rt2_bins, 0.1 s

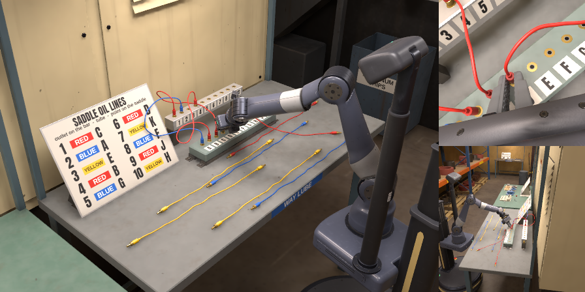R 622 204 938, 69 -17 -71, -24 -97 0, 10. Base. Camera -729 1205 1937, 68 -49 -54, -59 -81 0

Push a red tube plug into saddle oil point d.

0 128 128 123 130 131 127 254 128 128 128
